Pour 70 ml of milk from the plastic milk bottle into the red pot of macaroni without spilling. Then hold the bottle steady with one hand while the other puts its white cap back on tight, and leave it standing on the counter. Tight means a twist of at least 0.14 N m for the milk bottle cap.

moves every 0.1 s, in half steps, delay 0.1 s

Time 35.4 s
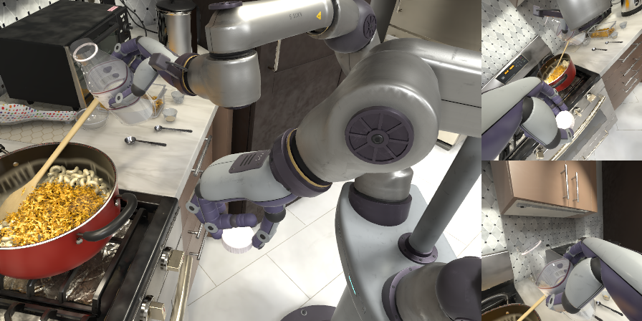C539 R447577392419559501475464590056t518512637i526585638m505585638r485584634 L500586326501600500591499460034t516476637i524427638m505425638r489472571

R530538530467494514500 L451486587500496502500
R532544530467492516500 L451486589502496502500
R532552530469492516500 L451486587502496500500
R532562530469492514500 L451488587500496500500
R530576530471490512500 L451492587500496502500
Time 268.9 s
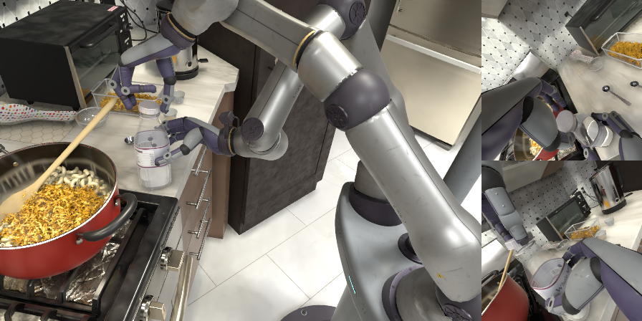C539 R458621404412535467465500594062t517508637i526587638m506586638r485584634 L457591404492598485599506484053t516483637i526414638m505414638r489469588

Ri501497500m500498500r500499500
Rt497512500i501495500m500497500
Rt498514499i500494499m500496499r500498499
Ri500493499
Rt497514499i500494499 Lt500497500i500504499m500502500
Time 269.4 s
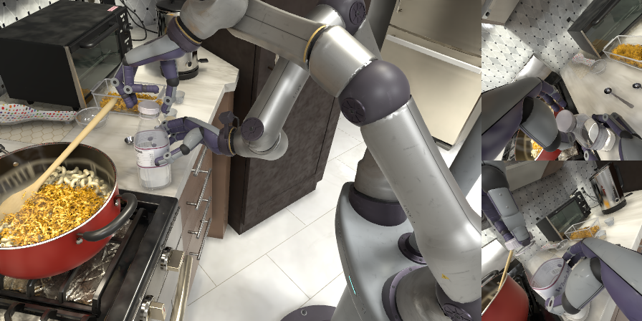C539 R458621404412535467465500594062t517508637i526587638m505586638r485584634 L457590405489598485598509484053t516483637i526414638m506414638r489469588

Ri501494500r500499500 Lt500495500i499506499m500505500
Rt497512500i501495500
Rt497511500i501495500 Lt500496500i500504500m500504500
Rt497510500i501496500m500497500 Lt500496500i500503500m500504500
Ri501496500 Lt500496500i500503500m500504500
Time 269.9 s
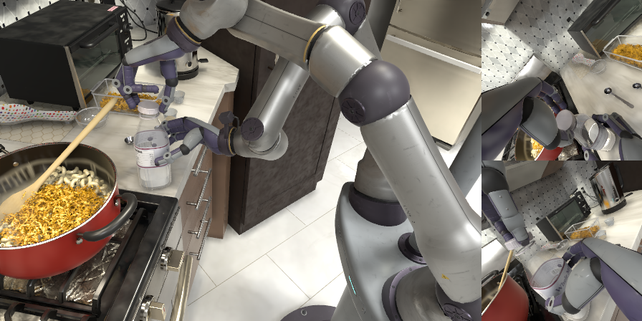C539 R458621404412535467465500594062t517508637i526587638m506586638r485584634 L457590405489598485598509484041t516478637i525421637m505420637r489469588

Rt497512499i501494499m500496499 Lt500496500i500503500m500504500
Rt498513499i501494499 Lt500501500i500503500m500504500
Ri501494499 Lt500499500i500498500m500499500
Ri501494499 Lt501491498i500501500m500502499r500500498
Rt497512500i501495500 L500500500t502482496i500506499m500506498r500502495
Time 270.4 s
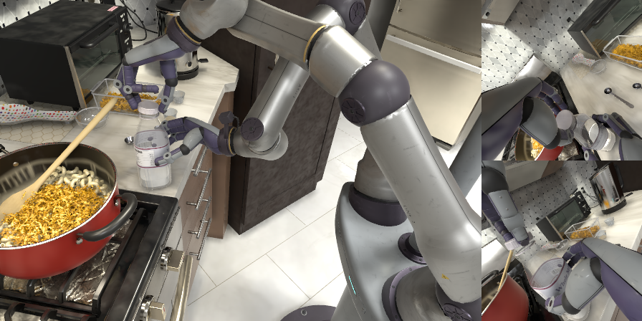C539 R458621404412535467465500594062t517509637i526587638m506586638r485584634 L457590405489598485598509484037t516476637i525422637m505423638r489469588

Lt502478494i499510498m500511496
Rt497510500i501495500 Lt501480495r500501495
Rt497511499i501495499 Li499510497m500512496r500501495
Rt497513499i501493499 Li499510498r500501495
Rt498515499i500493499m500495499r500498500 Lr500501495
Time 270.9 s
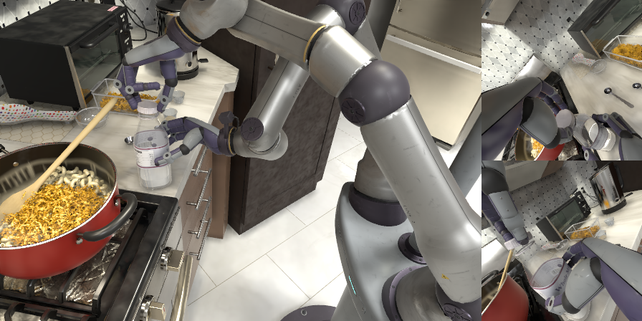C539 R458621404412535467465500594062t517509637i526587638m505586638r485584634 L457590405489598485598509484034t517474636i525424637m505424637r489472579

Rt498514499i501493500 Lr500501495
Rt497512499i501494500m500496499 Lr500501495
Ri501495500 L500500500502494500500r500500495
Rt497510499i501495499 L498498498506488500500
Rt498509500i501496500 L498498498508484498500
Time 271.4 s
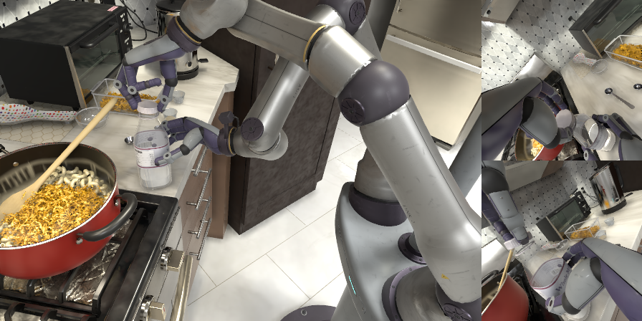C539 R458621404412535467465500594062t517509637i526587638m506586638r485584634 L457590405490599487599509488034t516474636i525424638m505424637r489472572

Rt498508500i501496500m500497500 L498498496508484498500
Rt498508500i501497500 L498498498508484498500
Ri501497500 L498498498508484498500
Rt498509500i501496500m500497499 L498498498508484498500
Ri501496500 L500496496508484496500
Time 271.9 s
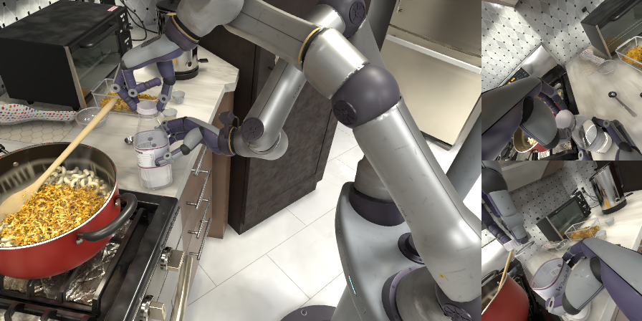C539 R458621404412535467465500594063t516508637i526588638m505587638r485585634 L457590404494600493600507504034t513474636i525424638m505423638r489472571

Ri501496499 L498496496508484496500t506480495r500500499
Rt499510500i501496499 L498496498506484498500
Rt500511500i501496499
Rt500512500i501495500m500496499 L502498500t508480495
Rt500513500i500495500 L502498498500498500500
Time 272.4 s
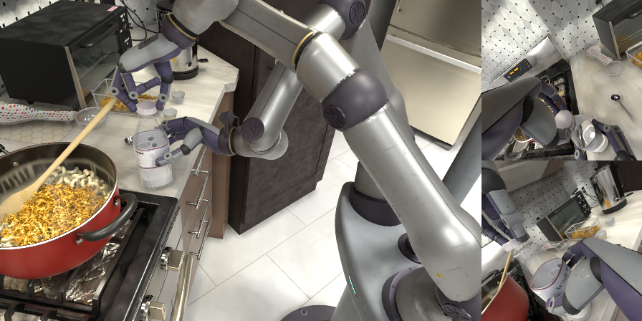C539 R458621404412535467465500594062t516508637i526587638m506587638r485585634 L457590404496600497599504513034t513474636i525424638m505423638r489472570

Ri500495500
Ri500495500r500497499
Rt501511500i500495500 L502498500500500498500t508479495
L502498500500508498500
Rt501510500i501496499r500498500 L502498498502518498500
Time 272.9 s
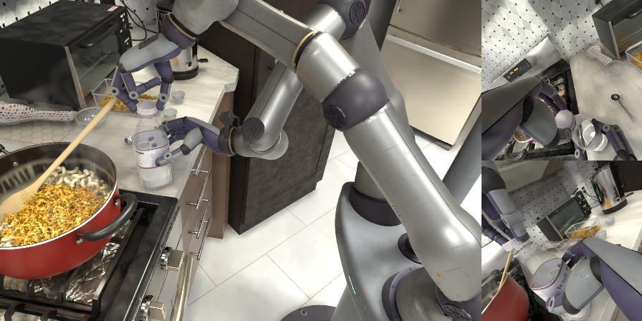C539 R458621404412535467465500594062t517509637i526587638m505587638r485585634 L457590404497600497599504510034t514474636i525424638m506423638r489472570

Rt500509500i501496499 L502498496502522498500
Ri501497499 L502498498502522498500
Rt500510500i501496500 L502498500502522498500
Rt500511500i500495500 L500498498502522498500
Rt500512500i500495500 L500498500500514498500
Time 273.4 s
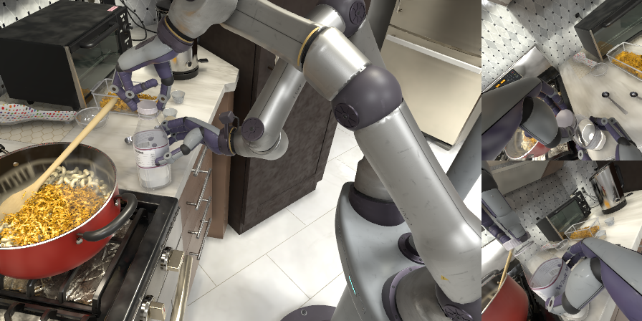C539 R458621404412535467465500594062t517508637i526587638m506587638r485585634 L457590404497600499599502488034t520474637i525424638m506425637r489472570

Ri500495500r500498499 L502494500t500479495m500509497
Ri500495499 L502494500
Ri500495499 L500494498
L500492500
L502492500t498480495
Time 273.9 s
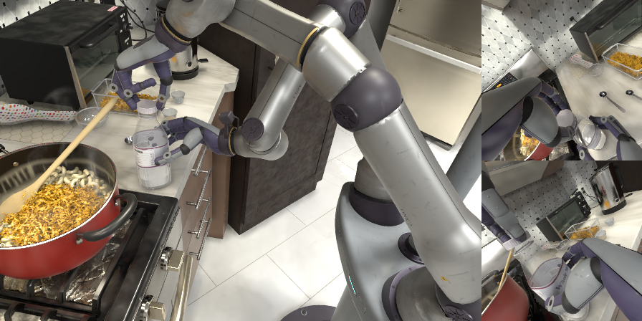C539 R458621404412534467465500594062t518509637i526587638m505586638r485585633 L457589404498600499599502486034t520474637i525423638m505425637r489472570

Rt498513499i500494500r500499500 L502492500
Rt498514499i500494500m499496499
Ri500494500
Rt498512499i500494499
Rt499511499i501495499
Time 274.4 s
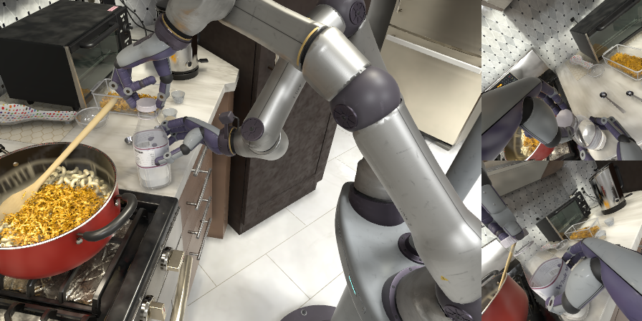C539 R458621404412535467465500594061t517509637i526587638m505587638r485585633 L457588404498600499599502487034t518474637i525423638m505424638r489472570

Rt499509500i501495500
Rt499508500i501496500m499496499 L500502500
Rt499507500i501497500m500497499r500499500
Ri501497500 L500502500502500500500
Rt499509500i501496500 L500502498504502500500t499480495
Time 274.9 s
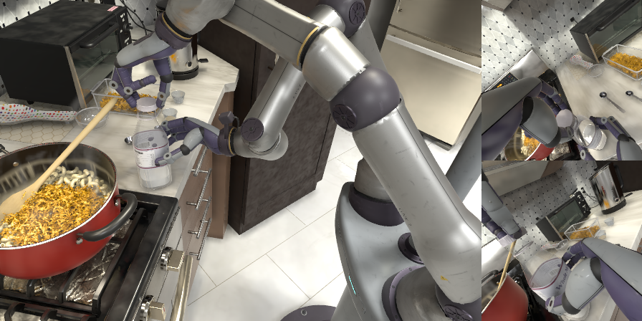C539 R458621404412535467465500594062t517508637i526587638m505587637r485585633 L457588404498600499599502486034t518474637i525423638m506424638r489472570

Rt500511500i500495500m500496500 L498502496506504498500
Rt500513499i500494499 L498502498508504498500
Ri500494499m500495499 L500504498508502500500
Rt500512500i500494500 L500504496506502500500t500484496i500508498m500509497
Rt500510500i500495500 L498504498506502498500t499487497i500507498m500508497
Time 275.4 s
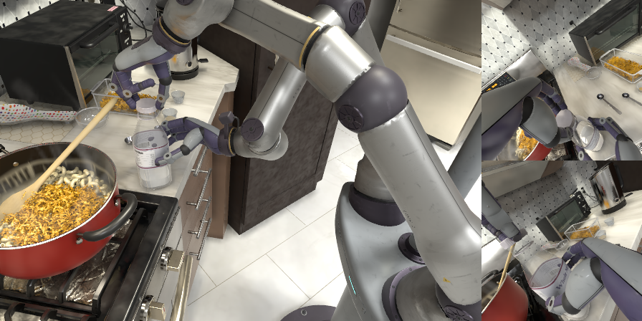C539 R458621404412535467465500594061t517509637i526587638m506587638r485586634 L457589403499600505599502484034t516474637i525423638m506424638r489472570

Rt500508500i501496500m499496499
Ri501496499 Lt500486497m500507498
Rt500508500i501496499m499497499 Li500506499
Ri501496500
Rt500510500i501495500m499496499 L500500500496502500500
